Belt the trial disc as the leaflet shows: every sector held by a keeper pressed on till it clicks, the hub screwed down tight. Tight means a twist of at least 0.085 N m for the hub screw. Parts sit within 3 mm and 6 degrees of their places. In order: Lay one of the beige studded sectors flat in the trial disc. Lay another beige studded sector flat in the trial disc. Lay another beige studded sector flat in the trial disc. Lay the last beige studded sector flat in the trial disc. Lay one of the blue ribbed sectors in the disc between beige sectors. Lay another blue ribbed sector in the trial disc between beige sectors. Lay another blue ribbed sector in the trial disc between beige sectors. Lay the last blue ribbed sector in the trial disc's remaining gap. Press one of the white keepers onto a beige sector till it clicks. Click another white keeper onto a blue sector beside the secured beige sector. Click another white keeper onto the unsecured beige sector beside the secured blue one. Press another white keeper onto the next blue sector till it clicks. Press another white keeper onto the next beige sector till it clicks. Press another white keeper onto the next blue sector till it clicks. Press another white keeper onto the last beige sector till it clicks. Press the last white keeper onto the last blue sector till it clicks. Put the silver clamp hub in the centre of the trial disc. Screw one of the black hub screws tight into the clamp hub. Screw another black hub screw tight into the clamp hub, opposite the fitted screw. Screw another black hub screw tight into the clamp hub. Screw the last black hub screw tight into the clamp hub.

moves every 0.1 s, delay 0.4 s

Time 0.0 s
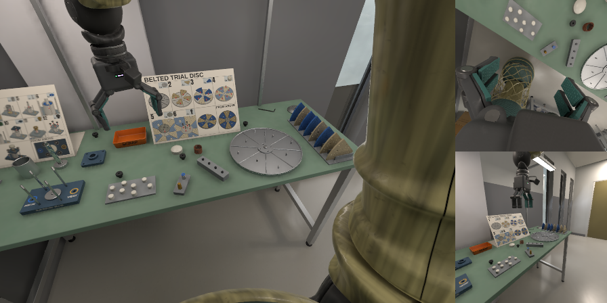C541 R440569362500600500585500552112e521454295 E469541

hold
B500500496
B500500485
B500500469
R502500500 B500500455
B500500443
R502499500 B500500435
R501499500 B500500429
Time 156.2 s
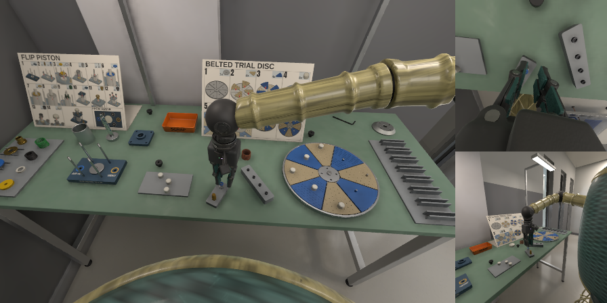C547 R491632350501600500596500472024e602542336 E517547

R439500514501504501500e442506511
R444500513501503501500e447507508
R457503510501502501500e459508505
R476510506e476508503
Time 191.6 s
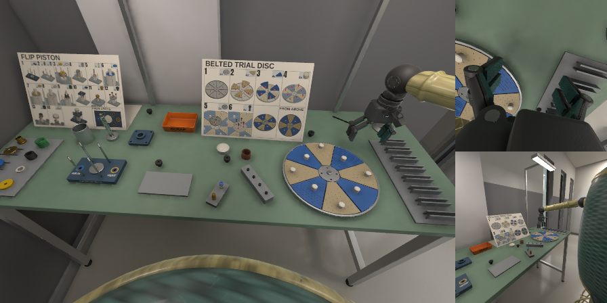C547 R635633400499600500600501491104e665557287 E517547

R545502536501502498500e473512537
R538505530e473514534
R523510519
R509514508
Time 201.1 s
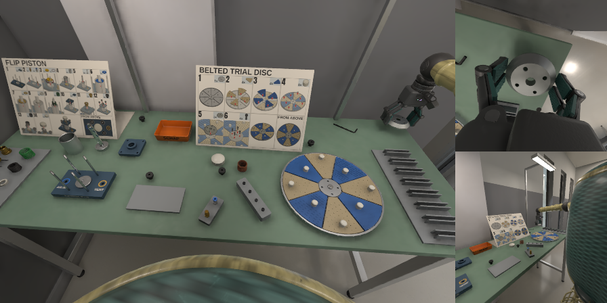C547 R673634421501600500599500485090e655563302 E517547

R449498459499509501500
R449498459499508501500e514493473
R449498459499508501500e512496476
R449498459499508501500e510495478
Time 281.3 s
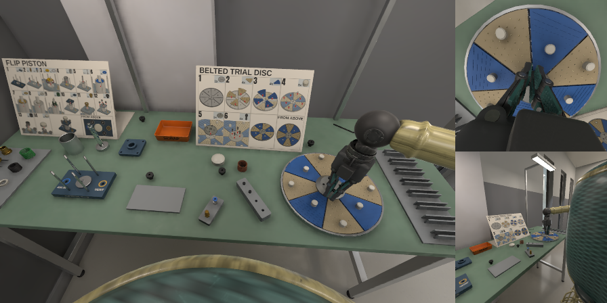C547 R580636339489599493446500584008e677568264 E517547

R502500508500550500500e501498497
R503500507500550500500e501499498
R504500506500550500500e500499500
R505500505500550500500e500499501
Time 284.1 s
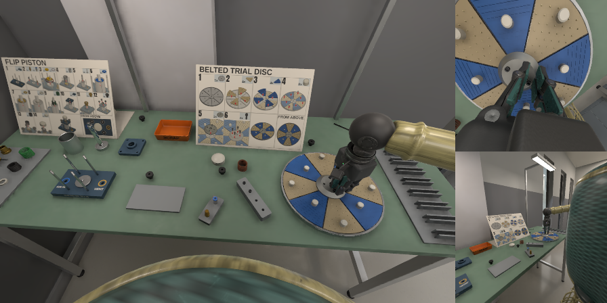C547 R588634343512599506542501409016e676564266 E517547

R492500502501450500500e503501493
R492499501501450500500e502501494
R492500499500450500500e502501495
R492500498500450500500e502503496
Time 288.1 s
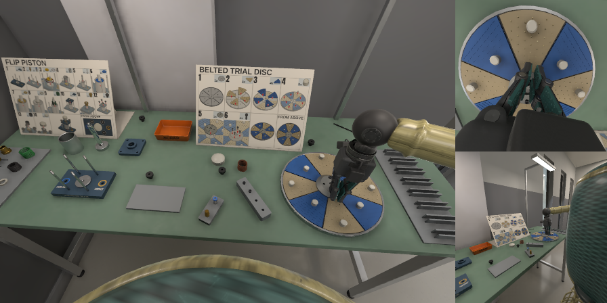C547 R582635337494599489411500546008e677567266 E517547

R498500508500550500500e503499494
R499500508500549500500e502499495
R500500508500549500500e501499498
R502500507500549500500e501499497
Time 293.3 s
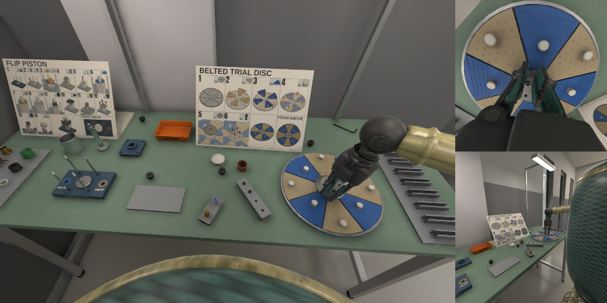C547 R580636339488599500445493583017e678568261 E517547

R499505501
R499510501
R499514501
R499517501500501501500
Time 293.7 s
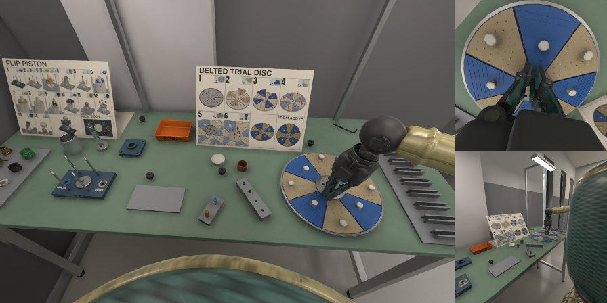C547 R580636338488599500445493583008e678568261 E517547

R499518501499503502500
R499517502499505503500
R499517502498507503500
R499517502498508503500
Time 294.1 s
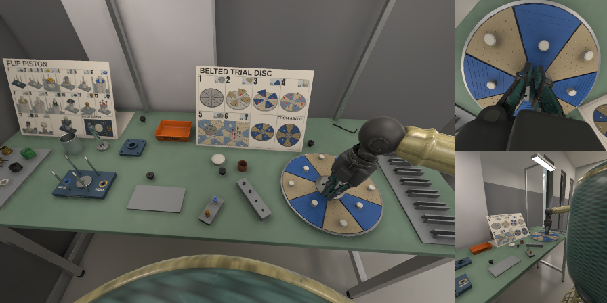C546 R581636339490599502445493583008e679568262 E517547

R499517502498508503500
R499517502499507503500
R499517502499505503500e502512497
hold
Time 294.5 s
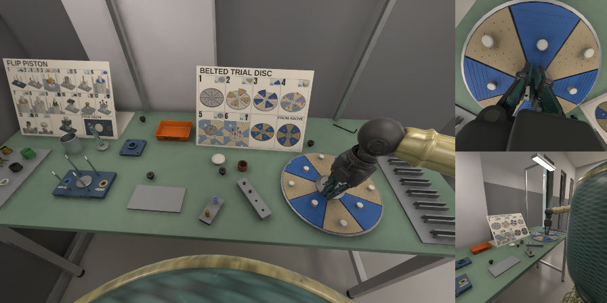C546 R581636339490600503451493587008e679568262 E517547

hold
hold
R499509501498500503514
R499500501498500503510
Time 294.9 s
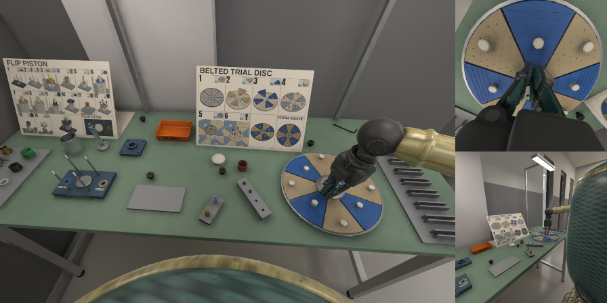C546 R581635340491599504458492590008e679567262 E517547

R494489501498499503500
R485480500499497502500
R469482499498492502500e491494525
R454492500497488502500e484497541
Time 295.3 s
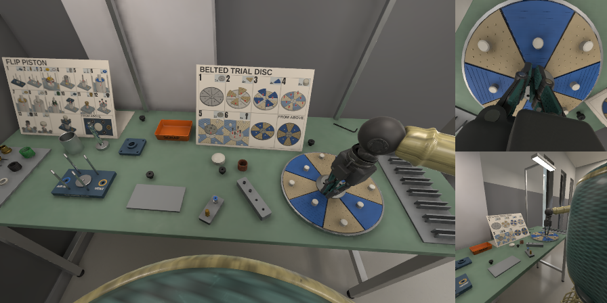C547 R580635339490599503458493590011e678567261 E517547

R444499501496486501500e476496554
R439500499496484501500e469496559
R437498499496483502500e465497559
R437498499496484502500e461498558
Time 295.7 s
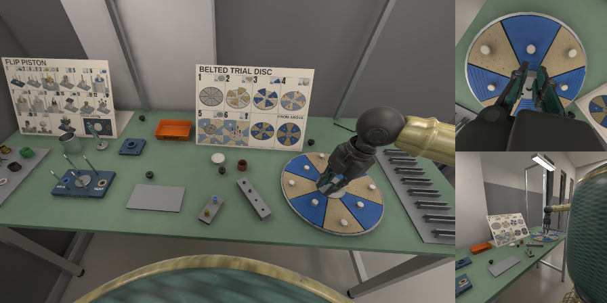C547 R571630339487599500451494587018e674565272 E517547

R438499500496484502500e458500556
R440499500497484502500e454502553
R446499499497486501500e459503545
R456501499498489501500e465504535
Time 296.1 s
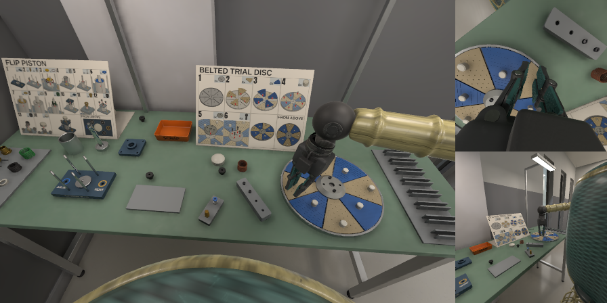C547 R545629339487599491432498573018e659563297 E517547

R473507500499493501500e478506521
R488512500499497501500
R497509499
R499503500
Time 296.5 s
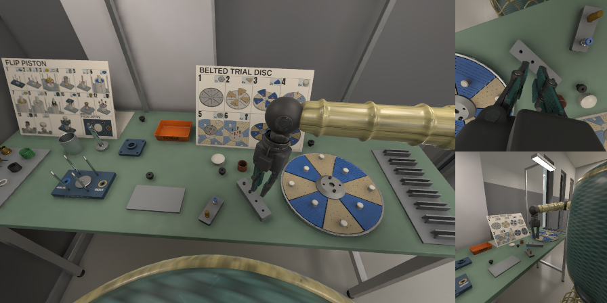C547 R521629338489598483417500556018e641564317 E517547

hold
hold
R501506500
R501512499
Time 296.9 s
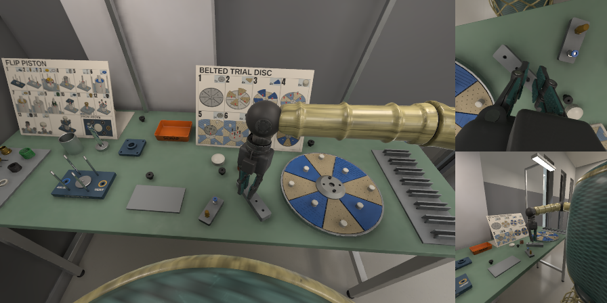C547 R515632338489598481415500552018e638566319 E517547

R500513499
R499510500
R499506500
hold
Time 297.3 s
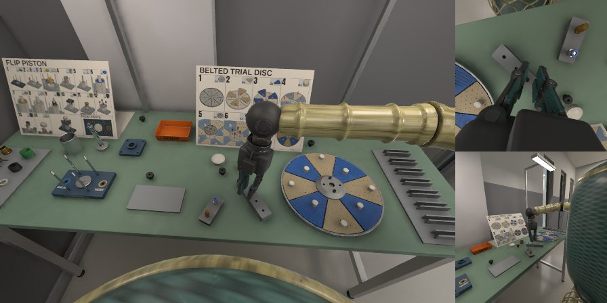C547 R516634338489598481415500552018e638567320 E517547

hold
hold
hold
R500500500500499500481
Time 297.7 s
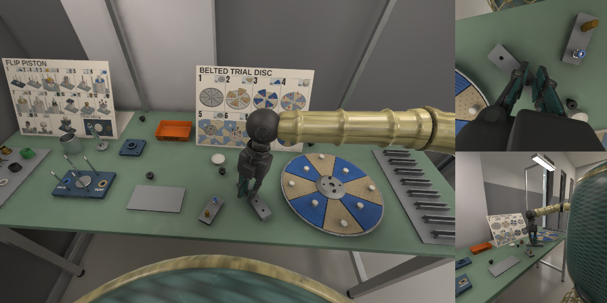C547 R515638338489598481415500552018e638568320 E517547

hold
hold
hold
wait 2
R500496500e502502499
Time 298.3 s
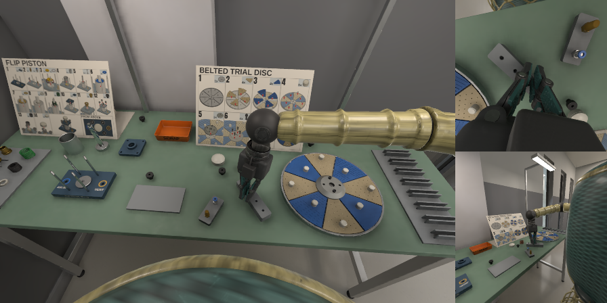C547 R516638338489598481414500552008e638568320 E517547

R500488500e503496498
R500480500e502490498
R502474500e502488497
R510476501500497500500
R523483502500494500500
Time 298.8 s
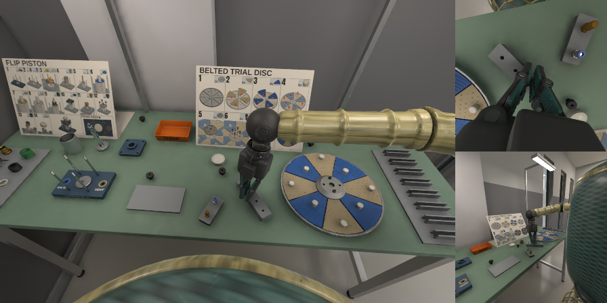C547 R516634338489598481414500552008e638567319 E517547

R539490503500490500500e527497475
R553495504500487500500e533503467
R562498505499484500500e537505461
R565499506499483500500e535503459
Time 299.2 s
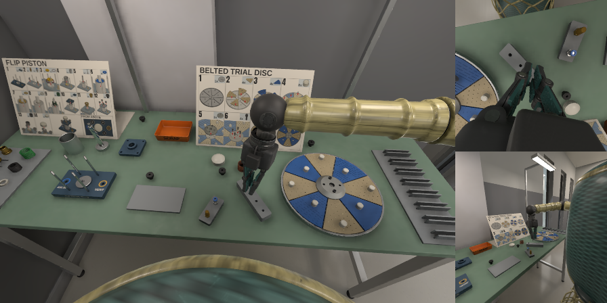C547 R523625339490598481411500546008e642563316 E517547

R566499506500483499500e533502458
R566499506500483499500e529502459
R563499505500483499500e524501462
R556500505500485499500e520504467
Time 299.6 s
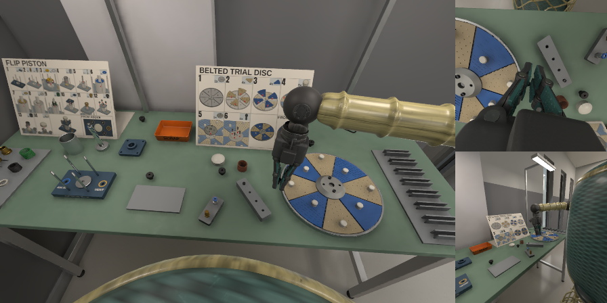C547 R545624341493597479404499528008e657564300 E517547

R542503504500489499500
R523510503500494498500
R509512501
R501507501500499499500
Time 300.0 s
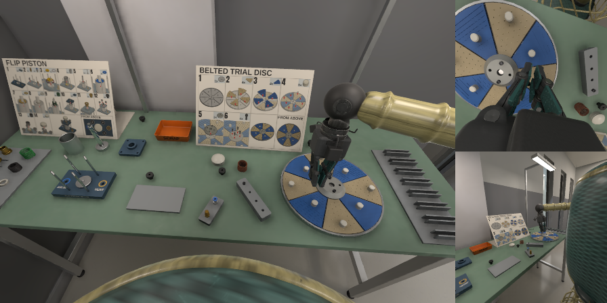C547 R572624343498598478400499504008e668566283 E517547

hold
hold
hold
R500501500
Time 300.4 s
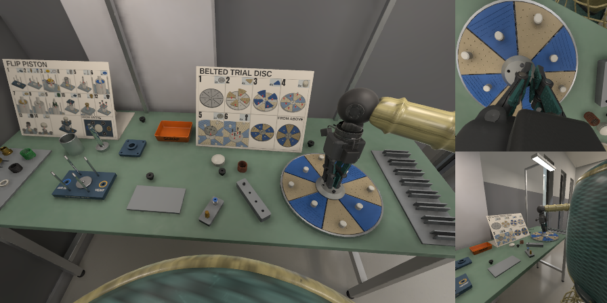C547 R579629344501598478400500499008e670568280 E517547

R500503500
R500505500
R499505500
R499505500
R499506499
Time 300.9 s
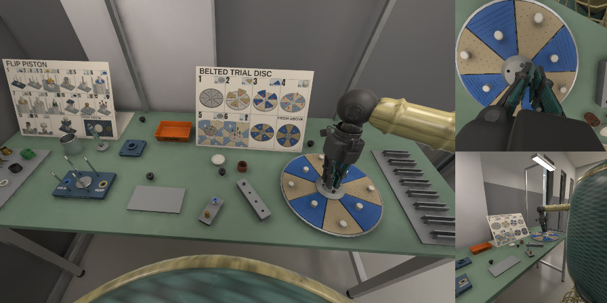C547 R579629344501598478400500499008e670568280 E517547

R500506500
R500505500
R500505500e501507499
R499505500e500506500
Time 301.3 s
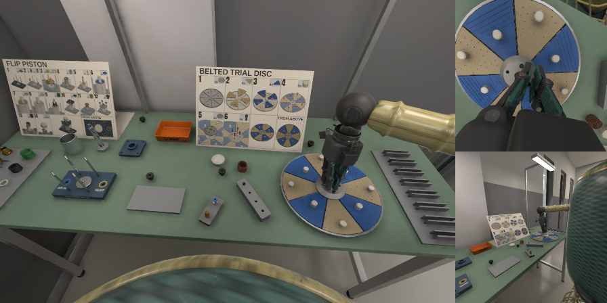C547 R578631344501598478400500499008e670569280 E517547

R499505500
R499504500
R500502500
hold
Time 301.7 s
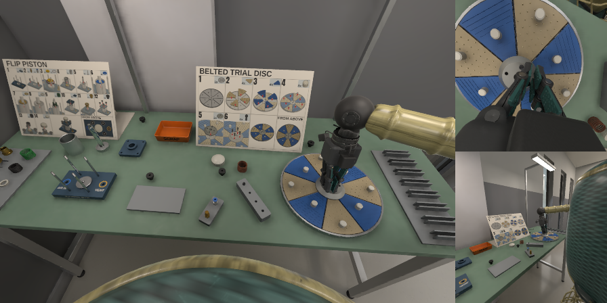C547 R579633344500598478400500499008e670570280 E517547

hold
R500501500500501500500
R499500500500504500500
R497500501500515500500
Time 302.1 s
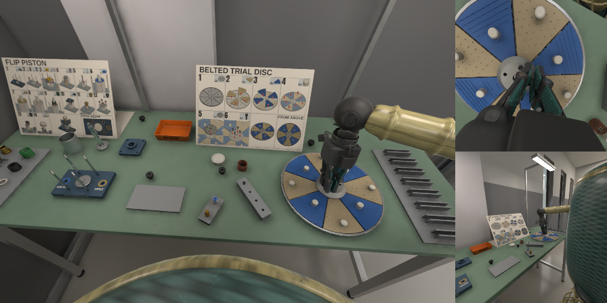C547 R578634344501598478400500499007e670569280 E517547

R496500501500528500500e504503493
R494500502501541500500e507504487
R493500503501550500500e508502484
R494500505500553500500e508500483
R495500506500552500500e507499485
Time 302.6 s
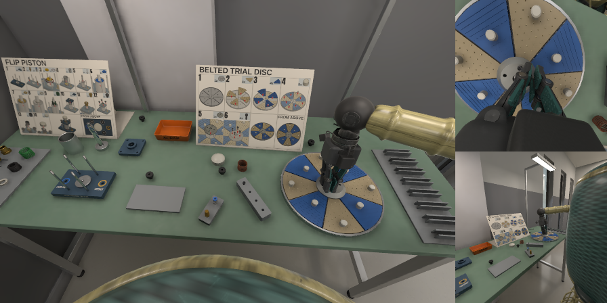C547 R578634344497598478401500514007e671570278 E517547

R496500506500552500500e507500484
R497500507500551500500e506498486
R498500507500549500500e505498488
R499500507500549500500e504497490
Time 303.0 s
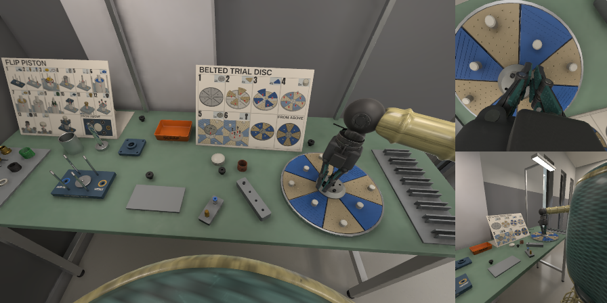C547 R575633346482598488442500582008e674570272 E517547

R501500506500547500500e503497491
R502500506500546500500e501499495
R503500505500546500500e501498496
R504500505500546500500e500496500
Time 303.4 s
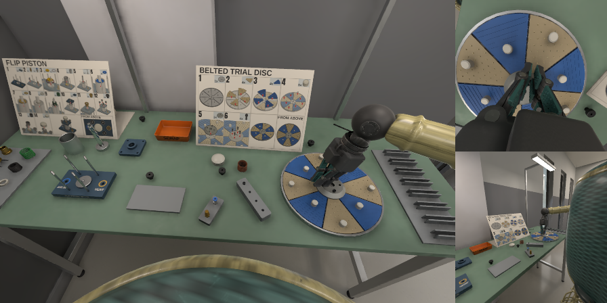C547 R574635348478597502504499600007e676571267 E517547

R504500504500546500500e499497503
R505500503500545500500e498497505
R505500502500546500500e497500508
R506500501500546500500e496500510
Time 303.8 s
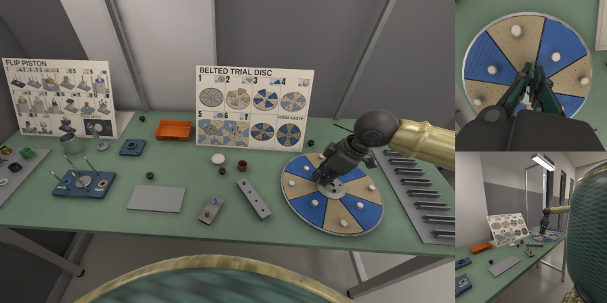C547 R576634351485597517572499569007e677568265 E517547

R506500499500547500500e494498513
R506500498499547500500e493498515
R506500497500548501500e493499514
R505500496500549500500e492499517
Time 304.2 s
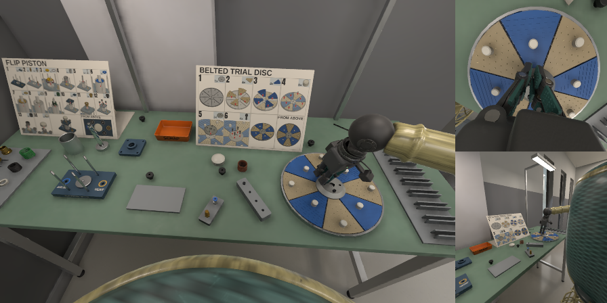C547 R578634352497597523599499517008e676568268 E517547

R505500495500551500500e491500518
R504500494500551500500e494500515
R502500494500546500500e493501514
R501500494500539500500e494501511
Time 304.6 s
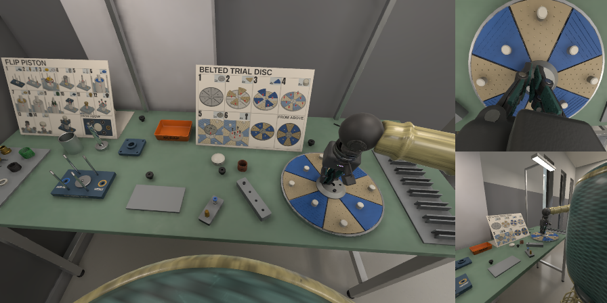C547 R580633352512597520586501449008e673566274 E517547

R500500496500526500500e496502507
R499500498500512500500
hold
hold
